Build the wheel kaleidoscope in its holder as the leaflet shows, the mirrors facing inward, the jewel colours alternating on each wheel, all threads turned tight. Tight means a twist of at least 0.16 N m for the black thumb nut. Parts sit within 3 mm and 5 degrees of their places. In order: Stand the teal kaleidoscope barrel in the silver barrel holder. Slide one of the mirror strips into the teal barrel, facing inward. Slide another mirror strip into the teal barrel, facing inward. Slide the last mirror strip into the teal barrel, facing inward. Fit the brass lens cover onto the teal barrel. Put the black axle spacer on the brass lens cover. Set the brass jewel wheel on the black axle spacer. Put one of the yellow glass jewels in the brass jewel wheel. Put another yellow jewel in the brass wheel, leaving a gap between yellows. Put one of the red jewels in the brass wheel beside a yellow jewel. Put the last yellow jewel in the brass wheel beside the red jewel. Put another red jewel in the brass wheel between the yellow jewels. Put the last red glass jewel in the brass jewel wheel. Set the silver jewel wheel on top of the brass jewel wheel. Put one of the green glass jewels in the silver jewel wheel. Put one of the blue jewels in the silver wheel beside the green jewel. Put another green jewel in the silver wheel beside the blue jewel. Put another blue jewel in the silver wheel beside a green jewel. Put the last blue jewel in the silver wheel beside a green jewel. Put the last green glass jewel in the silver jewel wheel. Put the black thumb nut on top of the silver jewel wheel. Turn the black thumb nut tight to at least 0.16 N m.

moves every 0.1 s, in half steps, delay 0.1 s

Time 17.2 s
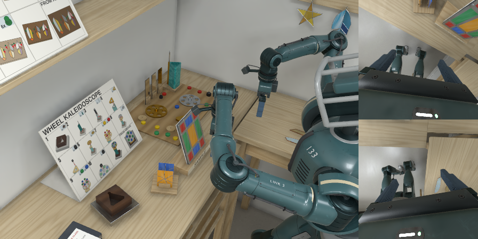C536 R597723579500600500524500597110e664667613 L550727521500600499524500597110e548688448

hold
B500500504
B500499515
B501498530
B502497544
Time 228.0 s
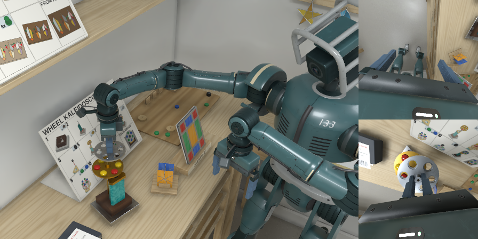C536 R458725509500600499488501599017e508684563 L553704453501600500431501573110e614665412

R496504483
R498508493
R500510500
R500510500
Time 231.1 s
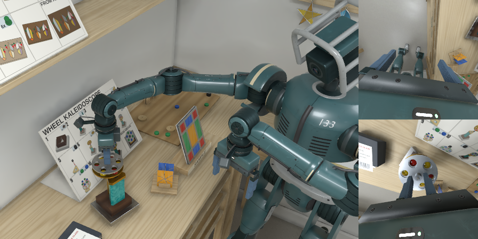C536 R457730504500600499488501599027e507686559 L553704453501600500431501573110e614665412

R527476573500508500500e514494578
R535522597500512500500e527510606
R539546607500512498500e538512613
R540548605499512498500
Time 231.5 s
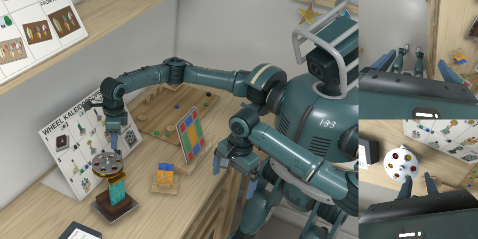C536 R463725519499600499494501600033e511684575 L553704453501600500431500573110e614665412

R540550603500512498500
R540552605500512500500
R540554605500510500500
R538552602500510498500
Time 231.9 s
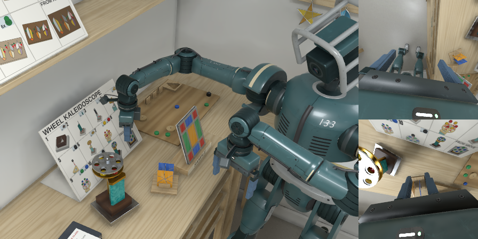C536 R472736542499600499503501600033e522684598 L553704453501600500431500573110e614665412

R536552602500512498500
R536554602500512500500e566484560
R538556604500512500500e564484549
R538556602500512500500
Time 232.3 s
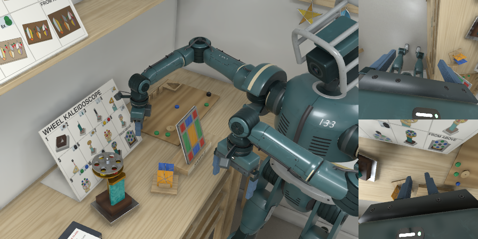C536 R480748565500600499512501599033e537680612 L553704453501600500431500573110e614665412

R538556602500510500500
R537556600500510500500
R535556597500512500500
R533554591500510500500e532492514
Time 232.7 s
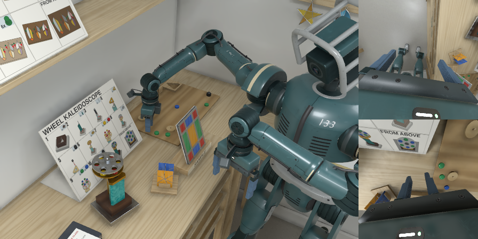C536 R489761587499600499520501598033e549676620 L553704453501600500431500573110e614665412

R527548573500508500500e520500509
R519542554500506500500e509502504
R511532530e498504500
R504524509e494508499
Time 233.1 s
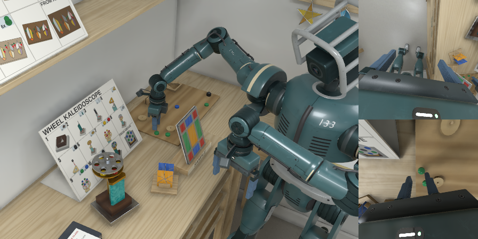C536 R495772604499600498527502596033e554675622 L553704453501600500431500573110e614665412

R500514500
hold
hold
hold
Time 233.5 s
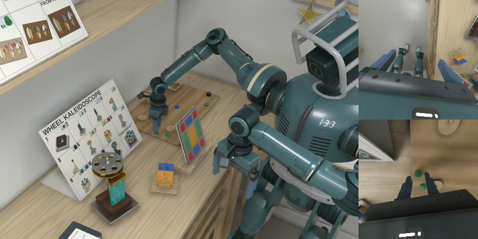C536 R495775605499600499527502596033e553676622 L553704453501600500431500573110e614665412

hold
R500512500
R500524500
R502526500502500499500
R500522500
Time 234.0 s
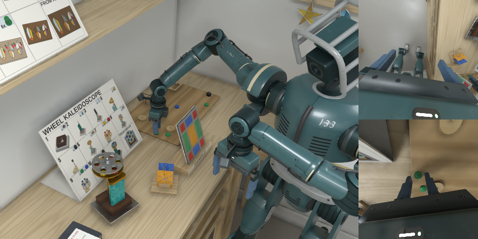C536 R495779605499600499527501596033e552676621 L553704453501600500431500573110e614665412

R500516500
hold
R500502500
R502500500500500500484
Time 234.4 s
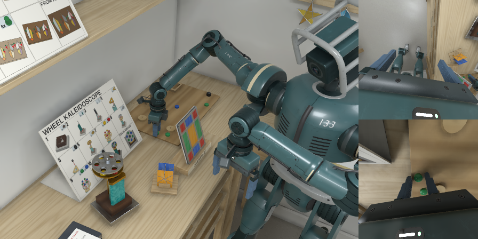C536 R495781605499600500527500596033e549677620 L553704453501600500431500573110e614665412

hold
R500500500
hold
R500500500500500500494
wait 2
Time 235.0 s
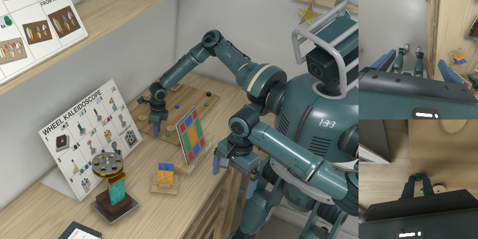C536 R495781605499600500527500596021e550677620 L553704453501600500431500573110e614665412

R500484500
R500464500
R498432500
R498406493
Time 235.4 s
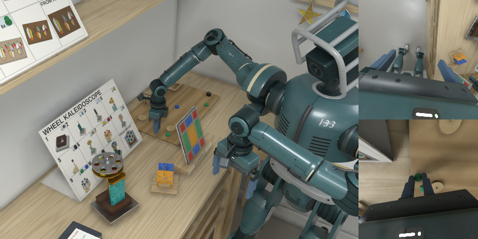C536 R495776605499600500527500596021e552676621 L553704453501600500431501573110e614665412

R491400471
R483406444e508494502
R475424418
R469440400
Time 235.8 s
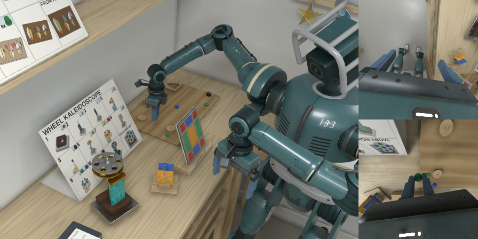C536 R493754597499600500527501596021e558672623 L553704453501600500431501573110e614665412

R467448393
R467450393
R467450393
R466448395
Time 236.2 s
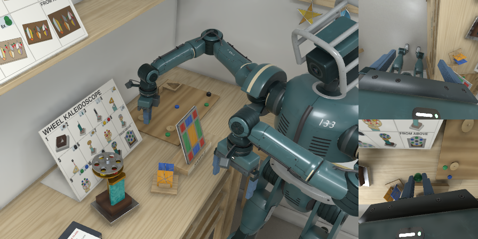C536 R486742574500600500527500596021e546675618 L553704453501600500431501573110e614665412

R466448395
R466450395
R466452395
R467456393
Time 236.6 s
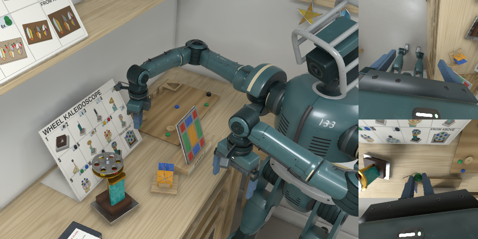C536 R478731550500600500526500596021e530682607 L553704453501600500431501573110e614665412

R466466388500500502500e433518411
R465476386
R464486390
R468496395
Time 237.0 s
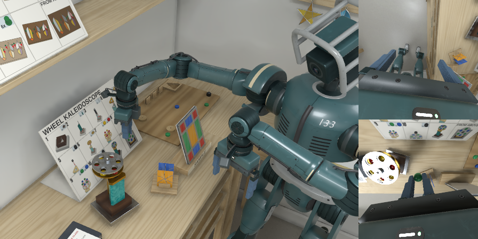C536 R470724526500600500526500596021e515686586 L553704453501600500431501573110e614665412

R473500411
R478502431
R487508460
R494514482
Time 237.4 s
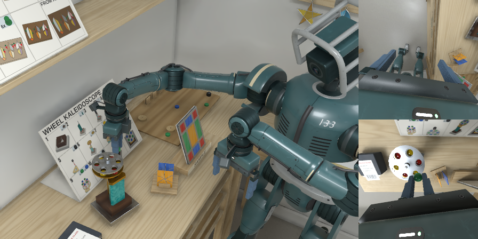C536 R465724508500600500526500596021e509688567 L553704453501600500431501573110e614665412

R497512495
hold
hold
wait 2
R504512501
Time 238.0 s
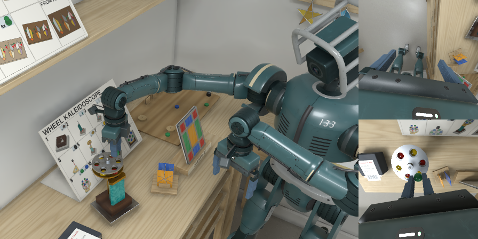C536 R464726507500600499526501596021e508688565 L553704453501600500431500573110e614665412

R506524500
R507530498
R507528498498502500500
R504522499
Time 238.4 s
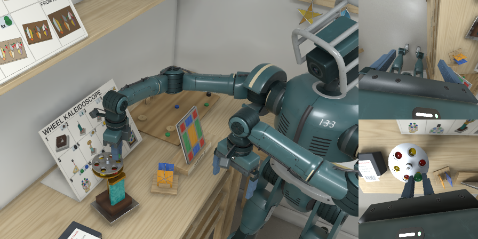C536 R465730507500600499526501596021e509690566 L553704453501600500431500573110e614665412

R502514500500500500500
hold
R500502500
hold
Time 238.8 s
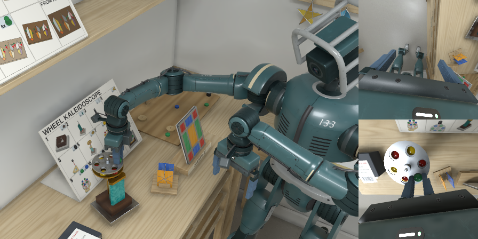C536 R466733507500600499527501596021e509691566 L553704453501600500431500573110e614665412

hold
R500500500500500500510
R500500500500500500505
hold
hold
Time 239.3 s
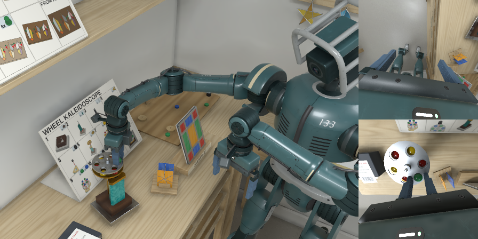C536 R466733507500600499527501596026e509691566 L553704453501600500431500573110e614665412

hold
hold
R500490502500500500507
R501476504
R511474530e506484532
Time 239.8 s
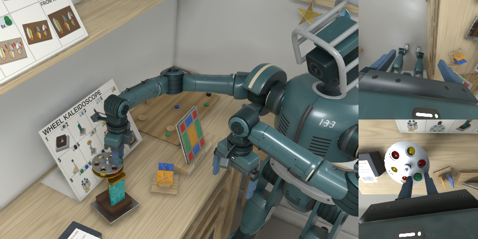C536 R466732507500600499527501596033e509691566 L553704453501600500431501573110e614665412

R523484572
R534490603
R539490615
R541490617
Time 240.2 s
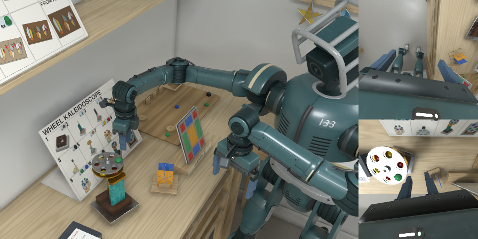C536 R472728524500600499527501596033e513688581 L553704453501600500431500573110e614665412

R540492619
R541492617
R541492617
R538494619e584470577
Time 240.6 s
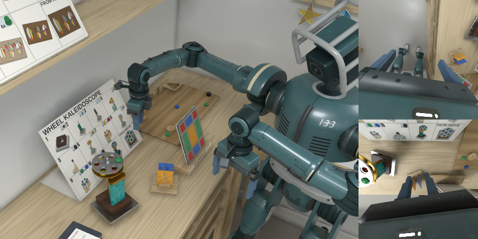C536 R481727550499600499527501596033e527683604 L553704453501600500431500573110e614665412

R540498619
R541500617
R538500619
R540500619
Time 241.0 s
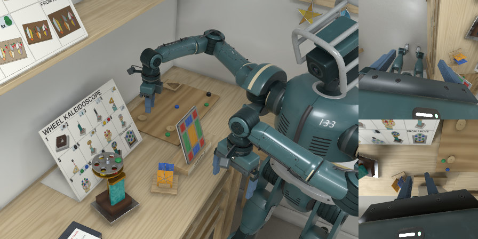C536 R490726576499600498527502596033e547676619 L553704453501600500431500573110e614665412

R541500617e587488530
R538504619e584500525
R538514619
R537528614
